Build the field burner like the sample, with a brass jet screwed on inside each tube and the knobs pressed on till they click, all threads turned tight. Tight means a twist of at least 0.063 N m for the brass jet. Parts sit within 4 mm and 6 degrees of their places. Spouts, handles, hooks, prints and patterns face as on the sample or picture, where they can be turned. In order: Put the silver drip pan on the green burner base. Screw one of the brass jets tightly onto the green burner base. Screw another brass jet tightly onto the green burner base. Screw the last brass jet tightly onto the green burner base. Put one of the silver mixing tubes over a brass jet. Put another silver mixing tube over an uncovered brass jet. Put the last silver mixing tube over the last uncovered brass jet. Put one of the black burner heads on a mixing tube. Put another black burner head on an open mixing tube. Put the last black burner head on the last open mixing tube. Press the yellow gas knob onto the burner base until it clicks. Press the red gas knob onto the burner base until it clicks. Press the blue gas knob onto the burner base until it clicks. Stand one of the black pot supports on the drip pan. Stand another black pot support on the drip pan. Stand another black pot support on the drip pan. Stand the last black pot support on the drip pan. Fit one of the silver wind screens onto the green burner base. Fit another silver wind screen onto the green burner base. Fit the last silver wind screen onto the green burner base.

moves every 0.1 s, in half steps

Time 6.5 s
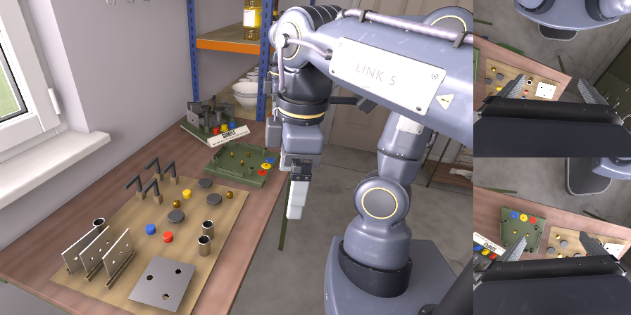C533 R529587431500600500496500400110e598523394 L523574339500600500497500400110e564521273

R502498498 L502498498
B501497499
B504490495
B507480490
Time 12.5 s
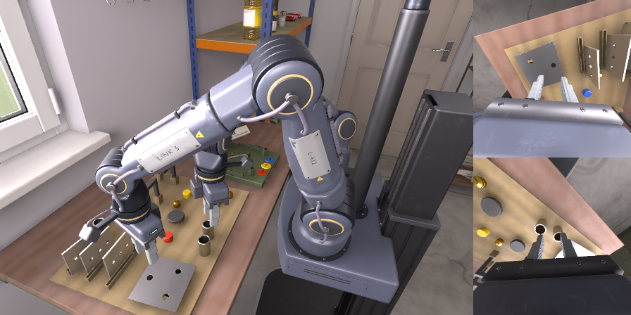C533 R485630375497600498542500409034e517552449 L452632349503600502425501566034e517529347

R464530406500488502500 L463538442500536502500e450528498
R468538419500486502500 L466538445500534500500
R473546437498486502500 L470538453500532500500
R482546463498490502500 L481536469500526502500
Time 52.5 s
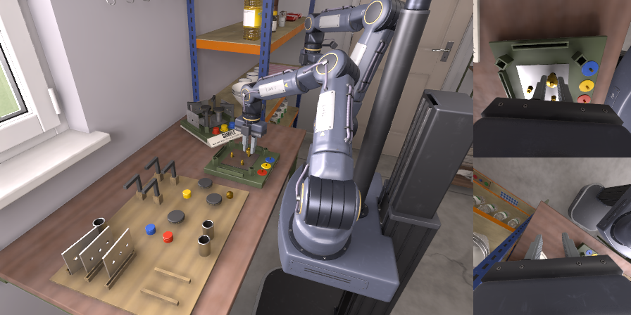C533 R574594540500600500530500404040e603522468 L513643482498600498586501449022e565551432

L500502500
L500504500498500500500
L500506500
hold
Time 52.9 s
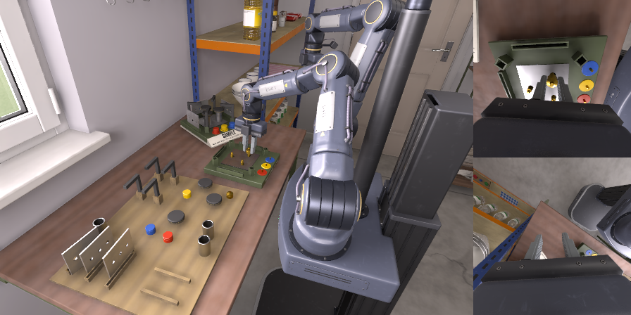C533 R574594539500600500530500404040e603522468 L513643482497600497586501449022e564552432

hold
L500506498
L502504498500502500500
L500504500500500500500
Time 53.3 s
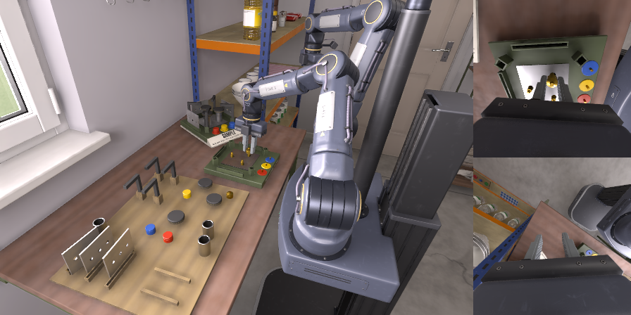C533 R574595540500600500530500404040e603522468 L513643482497600497585501448022e564552432

L500504500500496500500
L500506498500492500500
L500504498
L500504500500500500500
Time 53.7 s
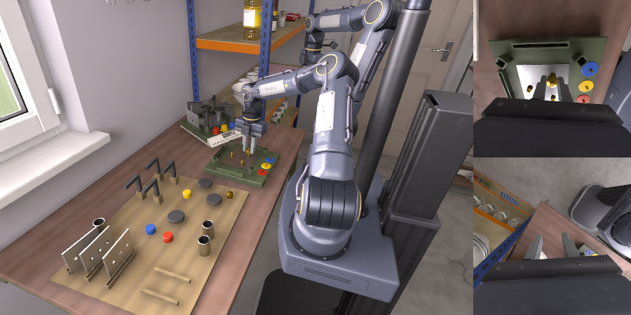C533 R574594540500600500530500404040e603522468 L513643482497600496587500450022e565552432

hold
hold
L498506500502502500500
L500504500502504500500
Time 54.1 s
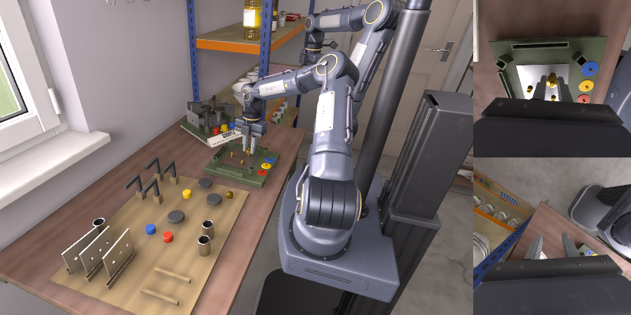C533 R574594540500600500530500404040e603522468 L513643482497600497586500449022e564552432

L500504500500502500500
L500504502500496500500
L500506500502492500500
L502504500502496500500
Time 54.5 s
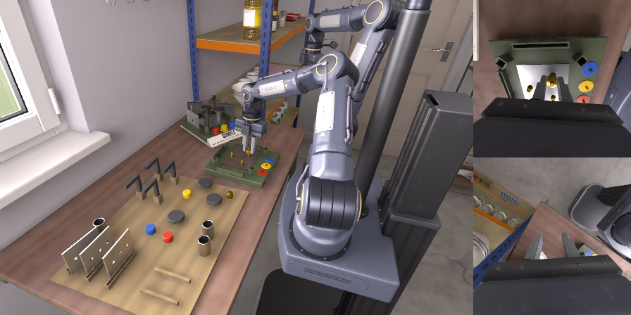C533 R574594540500600500530500404040e603522468 L513643482497600497587501451022e564552433

L502504500500504500500
L500504500
L502504500500504500500
L502504498
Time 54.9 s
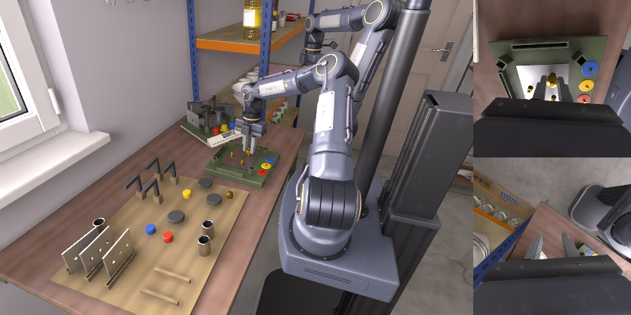C533 R574594540500600500530500404040e603522468 L513643482497600496586501448022e564552432

hold
hold
L502506498502496498500
hold
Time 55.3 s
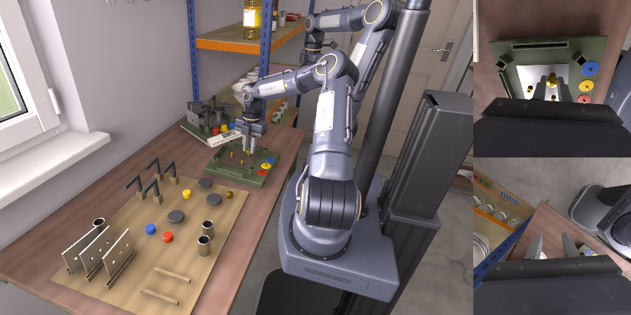C533 R574594540500600500530500404040e603522468 L513643482498600497586500449022e564552432

L502506500500498500500
hold
L504506498
L504504498
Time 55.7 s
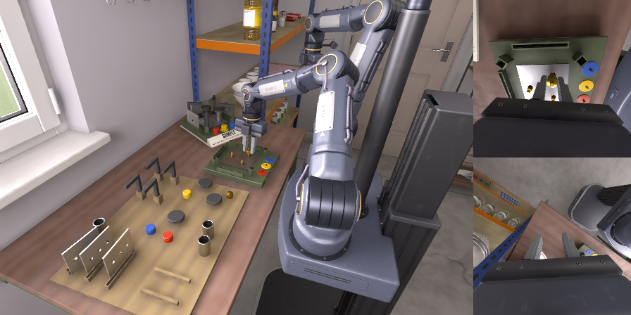C533 R574594540500600500530500404040e603522468 L513643482497600496586501450022e564552432

L502504496
hold
L500504498
hold
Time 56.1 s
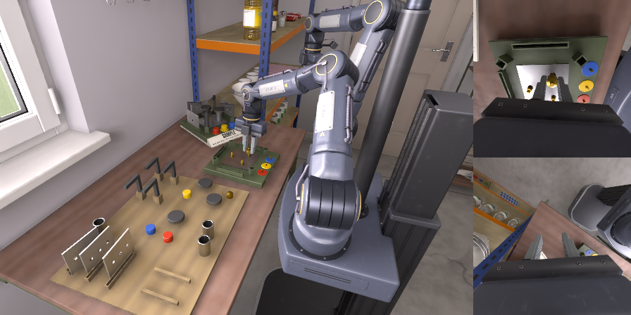C533 R574594540500600500530500404040e603522468 L513643482497600496586500450022e564552432

L500506498
L500506500
L500506502
L502504502
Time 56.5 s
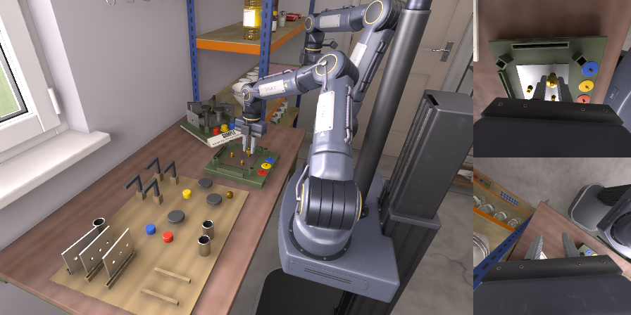C533 R574594539500600500530500404040e603522468 L513643482497600496586500450022e564552432

hold
L504504502
hold
L506506502
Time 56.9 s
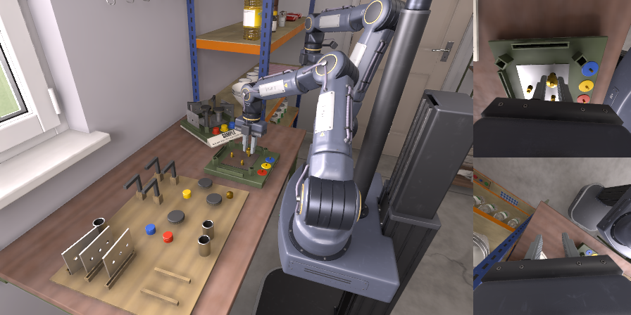C533 R574594540500600500530500404040e603522468 L513643482497600496586500450022e564552432

L508504500
hold
L506504498
L508506496
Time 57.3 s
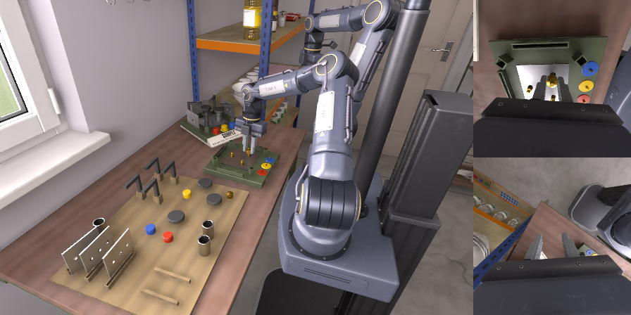C533 R574595540500600500530500404040e603522468 L513643482497600496586501450022e565552432

L508504496
L506504496
L506504494
L504506492
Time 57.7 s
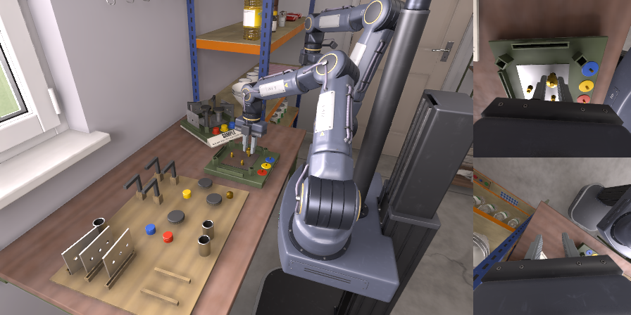C533 R574595540500600500530500404040e603522468 L513643482497600497586501450022e565552432

L504506494
L502504494
L500506494
L498506494
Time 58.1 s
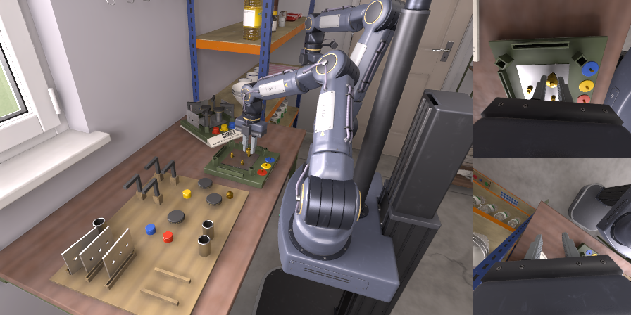C533 R574594540500600500530500404040e603522468 L513643482497600497586501450022e564552432

hold
L498506498
L496506498
hold
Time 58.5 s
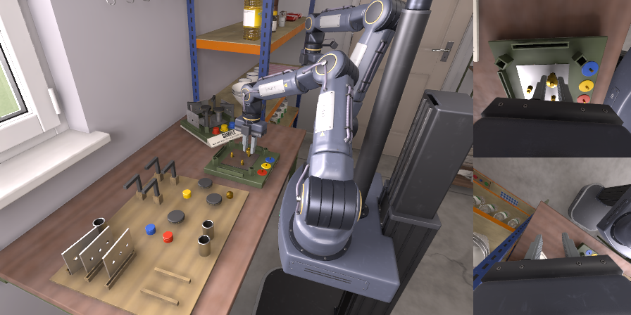C533 R574594539500600500530500404040e603522468 L513643482498600497586500450022e564552432

L496504502
hold
L496506504
L498506506
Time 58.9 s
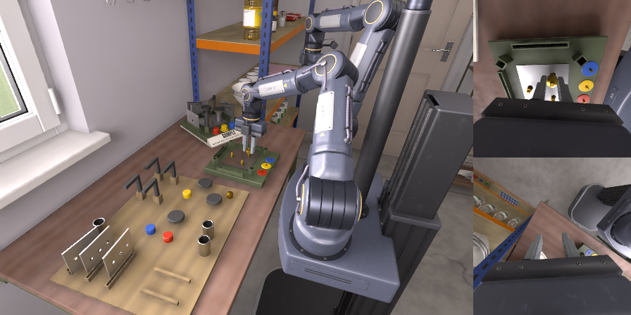C533 R574594539500600500530500404040e603522468 L513643482498600496586500450022e564552433

L498504506
L500504506
L502504504
L502504500502502500500
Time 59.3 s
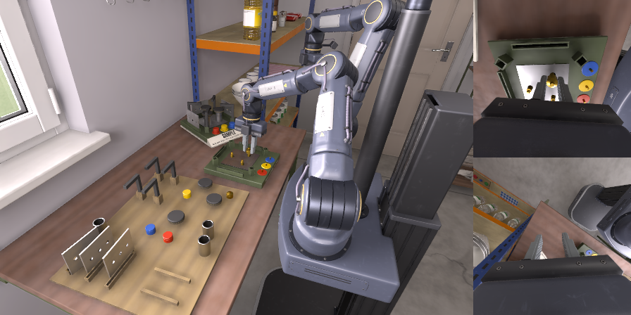C533 R574594540500600500530500404040e603522468 L513643482497600496586500449022e564552433

L504504498
L504504496502504500500
L504504494
L502504494
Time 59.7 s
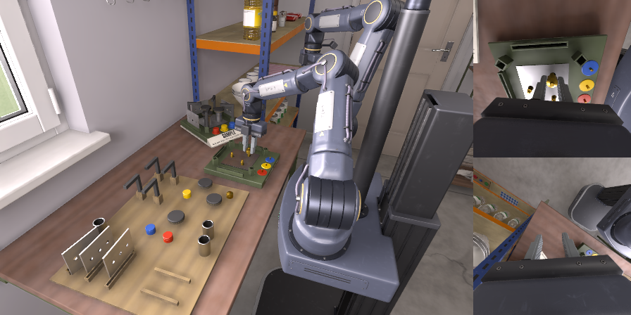C533 R574595540500600500530500404040e603522468 L513643482497600497585501448022e564552432

hold
hold
L504506494
L504506492
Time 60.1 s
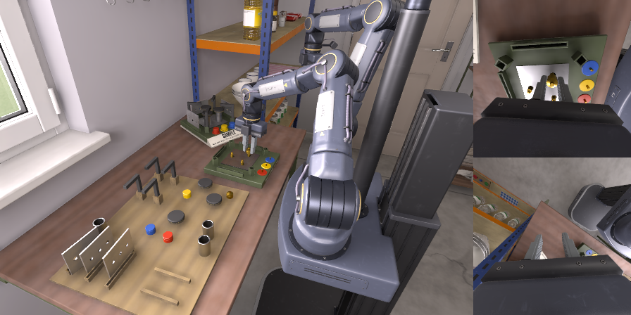C533 R574594540500600500530500404040e603522468 L513643482497600497585501448022e564551432

L506506492
L506506490
L507506488
L509506486
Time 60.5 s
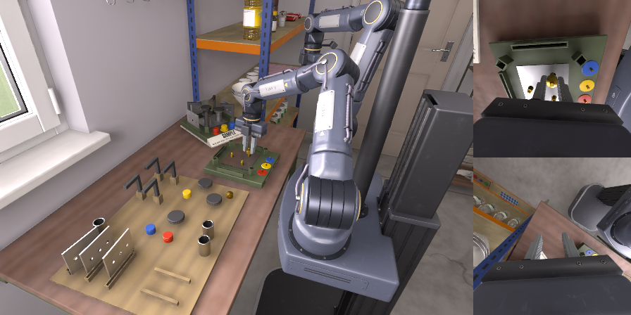C533 R574595540500600500530500404040e603522468 L513643482497600498585502448022e564551432

L507506486
L502498496500500500500
hold
hold
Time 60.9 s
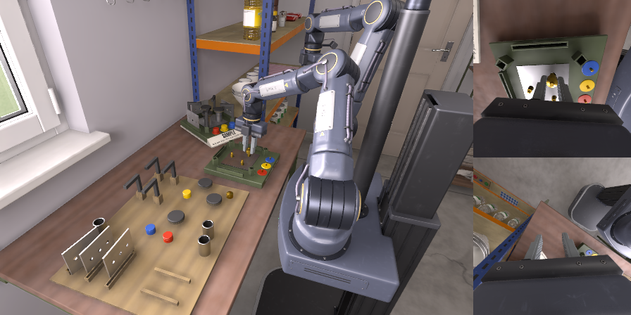C533 R574594540500600500530500404040e603522468 L513643482497600498585502448022e565551431

hold
L502498496
hold
L502500496502500496500
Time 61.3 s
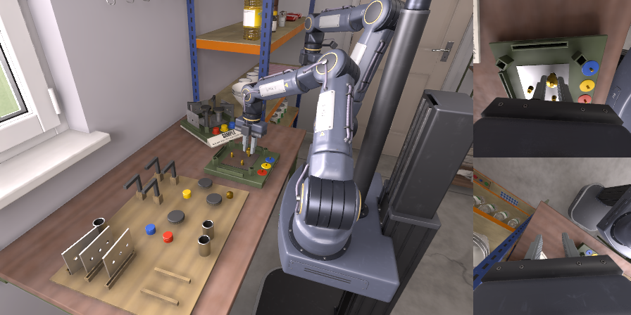C533 R574594540500600500530500404040e603522468 L513643482497600498585502447022e564551431

L502500498504500492500
hold
hold
L502500498500502500500
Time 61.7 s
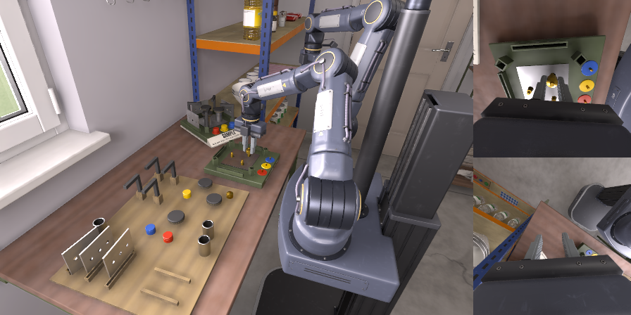C533 R574594540500600500530500404040e603522468 L513643482500600500585500447021e563550431

L502500498500520500500
L502500498500544498500
L502500498500574498500
L502500498500600500500
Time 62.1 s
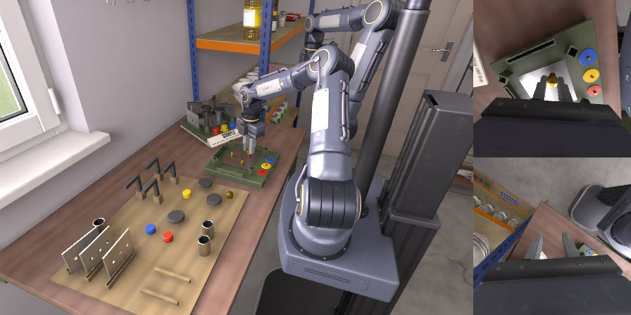C533 R574594540500600500530500404040e603522468 L513643482500600500557500418021e560548430

L502500498500610500500e465482488
L502500498500614498500
L502500498500612500500
L502500496498614500500
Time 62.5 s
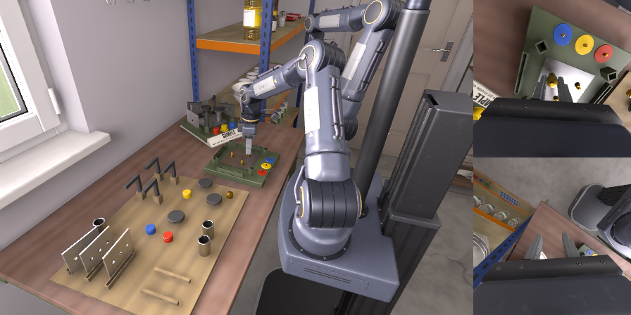C533 R574595540500600500530500404040e603522468 L513643482499600500478500402021e552544426

L502500496498614500500e461490488
L502500496500614500500
L502500496500614500500
L502500496498614500500
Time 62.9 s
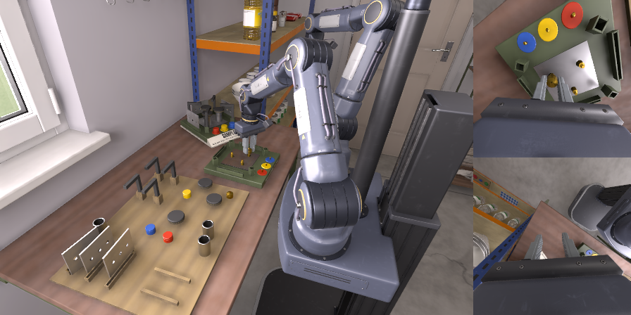C533 R574595540500600500530500404040e603522468 L513643482500600501413500450021e543541423

L502500496498614500500e462498492
L500500496498614500500
L500500498498614500500
L500500498500614500500
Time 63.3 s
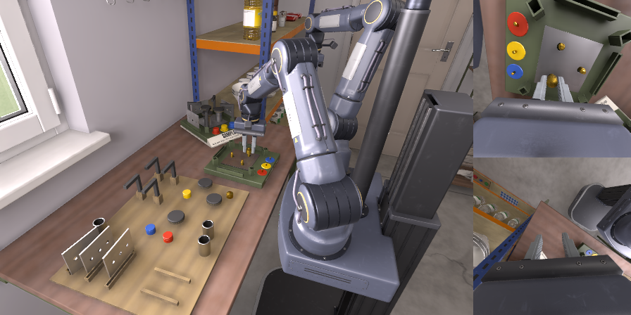C533 R574594540500600500530500404040e603522468 L513643482500600500405500532021e534541420

L500500498500612500500
L500500498500612500500e464504490
L500500498500614500500
L500500498500614500500
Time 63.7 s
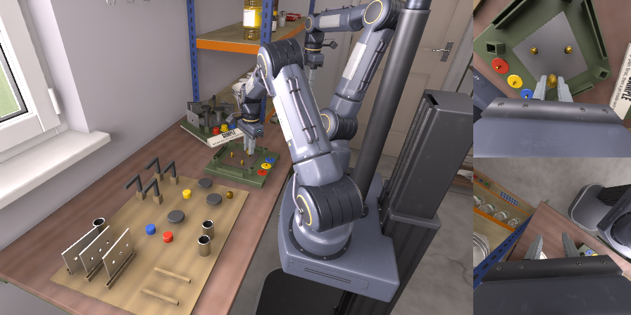C533 R574594540500600500530500404040e603522468 L513643482500600500459500591021e526542417

L500500498500616500500
L500500498500614500500
L500500498500614500500
L500500498500614500500e468514491
